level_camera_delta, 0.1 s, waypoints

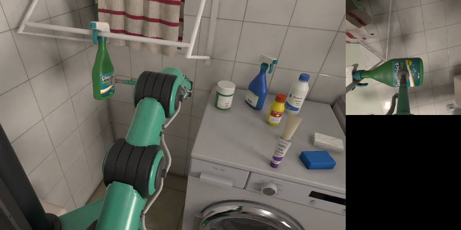R -216 399 765, -97 4 23, 1 99 -15, 0. Camera 1450, 2 58 81, 100 -4 0

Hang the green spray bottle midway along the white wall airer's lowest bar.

R498500500501500501540
